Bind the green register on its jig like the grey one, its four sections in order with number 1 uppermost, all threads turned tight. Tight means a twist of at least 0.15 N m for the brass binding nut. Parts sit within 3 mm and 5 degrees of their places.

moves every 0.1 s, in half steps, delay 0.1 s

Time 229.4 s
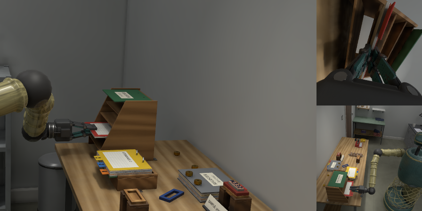C513 R440641741595500531500400501007e409578623

R417494471502502500500
R405496468
R403496468
R413490469
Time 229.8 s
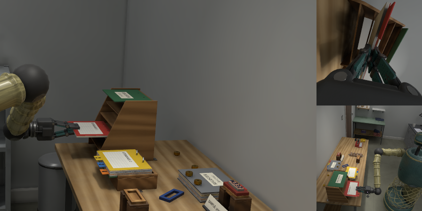C513 R423640736595501531501400500007e407575624

R429484469
R458484462
R484488452
R510492433
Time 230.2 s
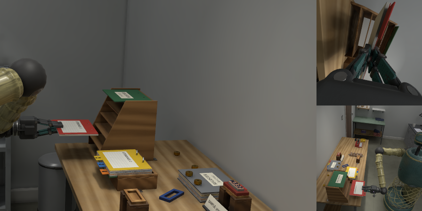C513 R410638727595501531501400500007e406570623

R525494412
R535494402
R537494396
R537494396
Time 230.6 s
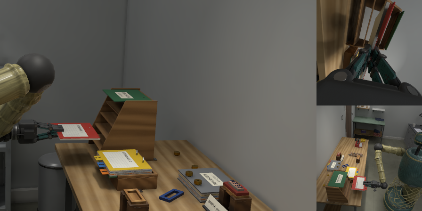C513 R416636707595500531501400500007e415563610

R537496398e528454439
R537496396e496420453
R535494398e466396467
R534494404e468410470
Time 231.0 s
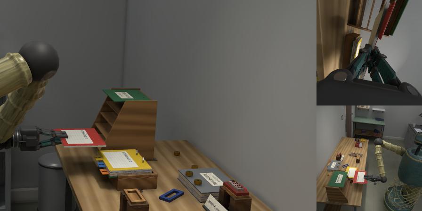C513 R422636687595500531500400500007e418554601

R537494416e495446459
R550498438500502502500
R563502462
R579502484498500504500
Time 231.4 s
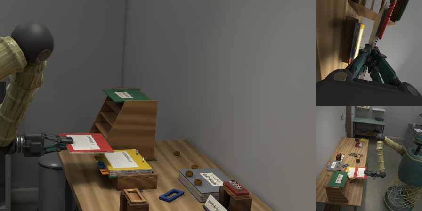C513 R431635671595501531501400500007e416541592

R587504499498500504500
R580502502499500504500
R566502500499500504500
R546500500
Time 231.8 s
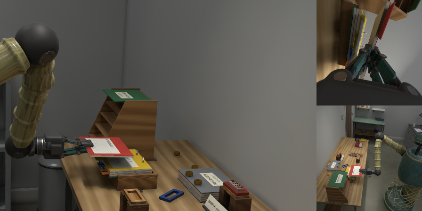C513 R449636670595504531504400501007e421540583

R530500502
R514500502
R504500501500500500500
hold
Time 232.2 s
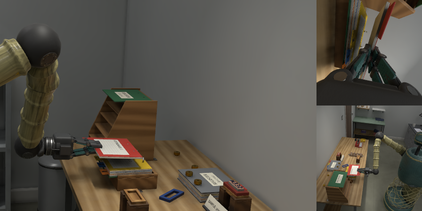C513 R454636670595505531505400501007e423541580

hold
R510502503
R519504506500498500500
R527508509
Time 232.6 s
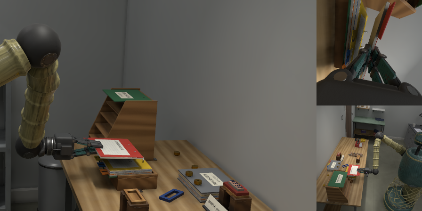C513 R456637671595506531506400501007e423541579

R529510512
R527510513
R521506511
R513504506
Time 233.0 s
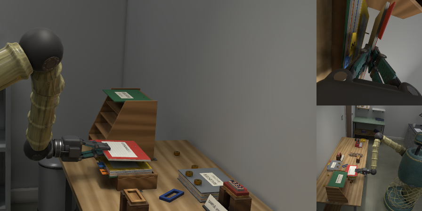C513 R462639673595506532506400501007e425544579

R506504501
R502508500
R500508500
R498508500
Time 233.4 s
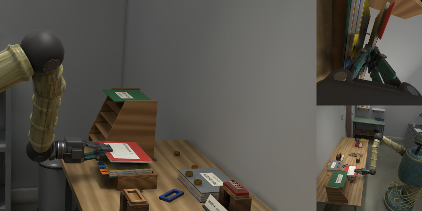C513 R463641674595506532506400501007e425545580

R498508500
R500508500498500502500
R500506500497500506500
R500502500497500508500
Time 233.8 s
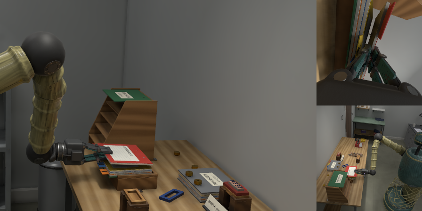C513 R463643674595507532507400502007e426546580

R500502500497500506500
R504500502499500504500
R508500503
R506500503
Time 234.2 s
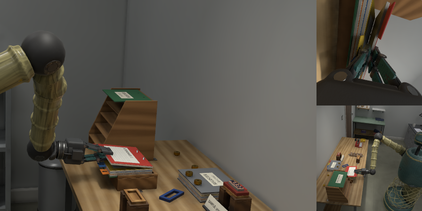C513 R464643674594512531512401503007e426545579

hold
hold
hold
R500496500500500500510
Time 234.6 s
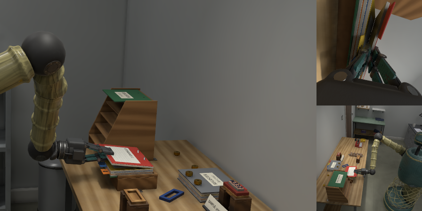C513 R464643674594512531512401503007e426546579

R496494499500500500507
R479494493
R456498484
R434498478
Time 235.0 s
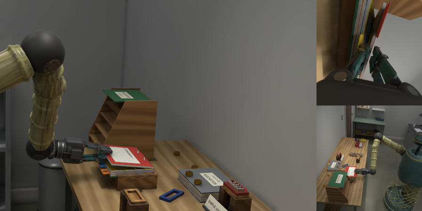C513 R460643672594512531512401503014e425544578

R423496474
R430494479500500498500
R445490491
R464484516
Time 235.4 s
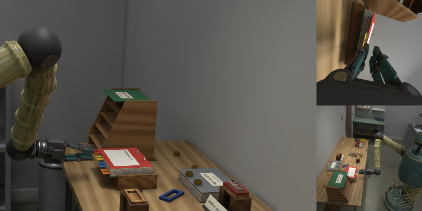C513 R445641669594512532511401503014e423542581

R480476544500500498500
R489466571501502496500
R491456590502502496516
R490452597502500496500e461492552
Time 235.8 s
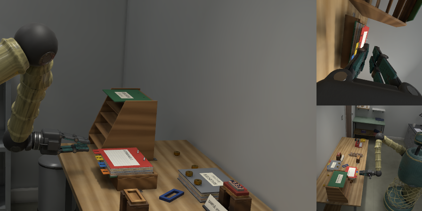C513 R442636680595510531509400503014e420541586

R489450599501500494500e459492551
R489450599501500494500e461498550
R489452599
R489450599502498496500
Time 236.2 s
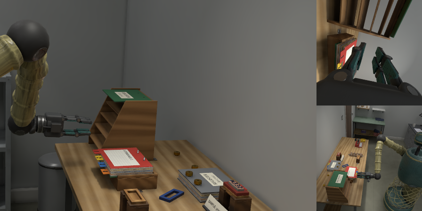C513 R441625701595507530506400502030e412540597

R489450599503498494500
R491450600501500494500
R491452600501500494500
R492454594
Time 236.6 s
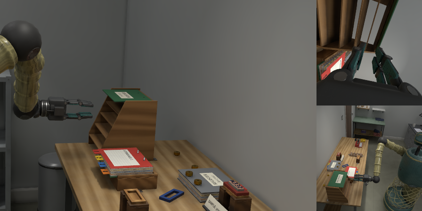C513 R439613725596503529502400501030e402543611

R497458586502498496500
R513468570e488528531
R531480554501498496500e518544514
R550490535e528542504
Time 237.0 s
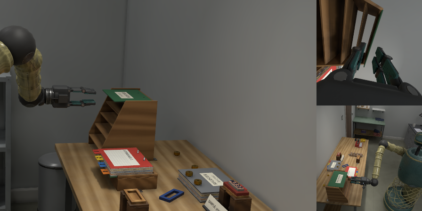C513 R441607740596501530501400500030e398547618

R560498524
R560498520
R554498517
R545500512
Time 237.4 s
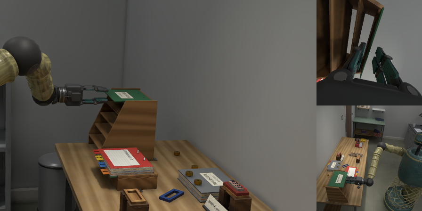C513 R454606746595500530500400500030e402556619

R531500508
R516498502
R506500501
hold
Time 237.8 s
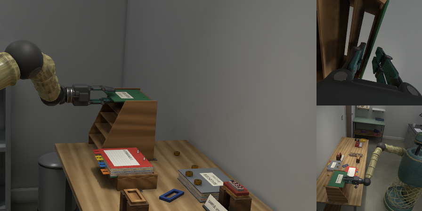C513 R458606747595500530500400500030e403557619

hold
R500500500500500500470
R496498498
R481496492
R460492485
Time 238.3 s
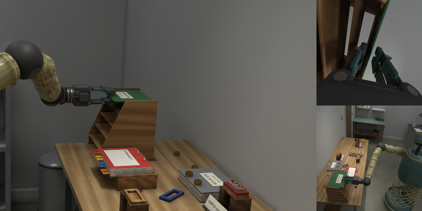C513 R458606747595500530500400500018e403557619

R432490477
R415494471
R403498468
R404498466
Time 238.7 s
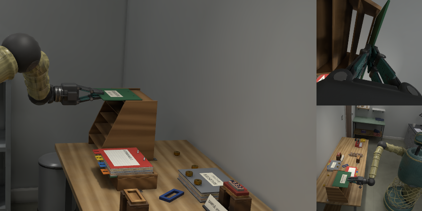C513 R445605742595500531500400500003e401551618

R415498469
R431498469
R461502461
R491502446
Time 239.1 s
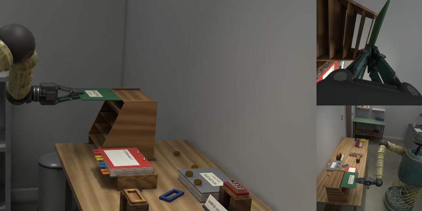C513 R427605736595500531500400500003e397545617

R515504425
R530504407
R535504398
R538504394
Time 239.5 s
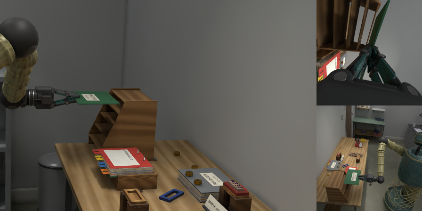C513 R428606718595500531500400500003e405537603

R538506394
R538506394
R538506392
R538506394
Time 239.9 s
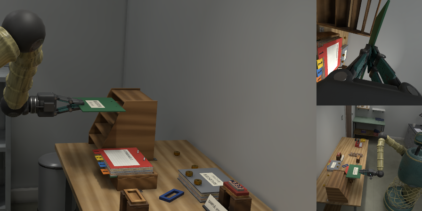C513 R436607695595500531500400500003e412532586

R536508406
R532518421500502502500
R531538445
R535560464500500502500
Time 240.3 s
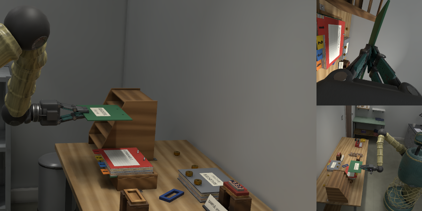C513 R442610676595501531501400500003e418531574

R537580478499500504500
R536588484499500504500
R532580488499498504500
R526566489498498504500
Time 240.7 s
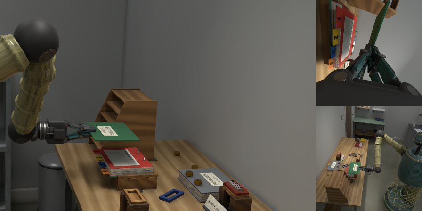C513 R449625672595503531503400500003e423539574

R517544492
R511528495500500502500
R504514499
hold
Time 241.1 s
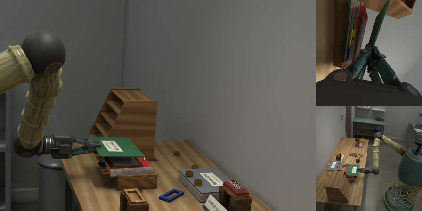C513 R454636670595505531505400501003e427545575

hold
hold
hold
R510496503498502504500
R519494506495502509500
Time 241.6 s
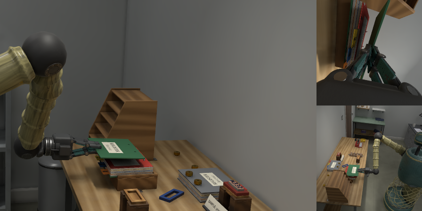C513 R454637670595506531506400501003e428545574

R527498509
R529504508
R528510505
R522508505
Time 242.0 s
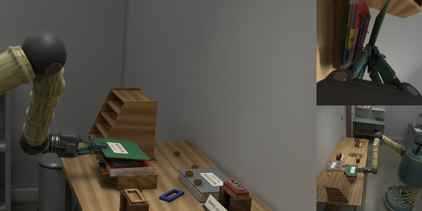C513 R460637672595510530510401503003e429546573

R514504504
R506506501
R500508500
R500506500
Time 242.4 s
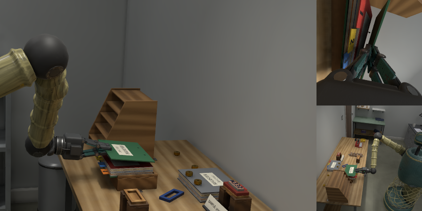C513 R463639672595510531510401503003e429547573

R500508500
R500510500
R500510500500500502500
R500508500
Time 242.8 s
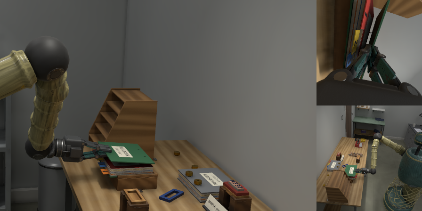C513 R463640672595510531509400503003e430548574

R500506500
hold
hold
R498502500
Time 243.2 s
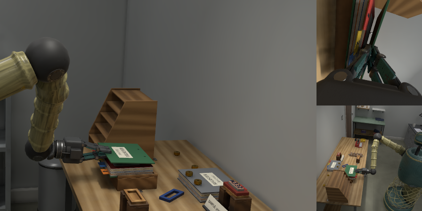C513 R463641672595509531509400503004e430549574

hold
R498502502
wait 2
R500504502
R502504502
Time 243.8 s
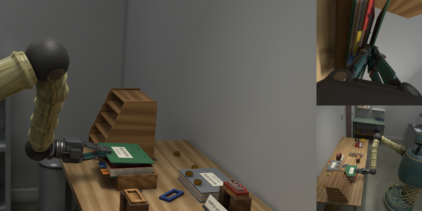C513 R462641672595509530509400503004e430549574

R502502500
R502502498
R501502496
hold
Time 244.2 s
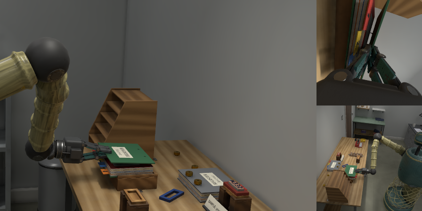C513 R463641672595509531509400503004e430549574

R498502498
R498502500
R498502502
hold
hold
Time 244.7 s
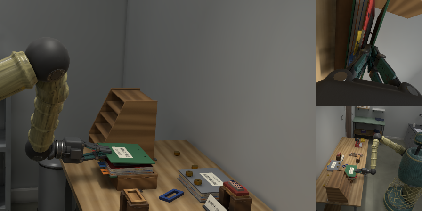C513 R463641672595509531509400503004e430549574

hold
R500496500
R500488500
R500486502
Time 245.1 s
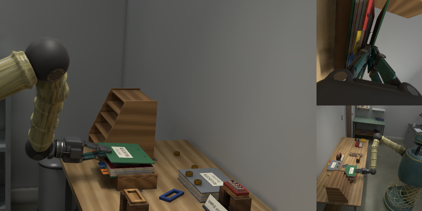C513 R463641672595510530510401503004e430549574

R500486502
R499492506500500498500
R497496506
R498500504
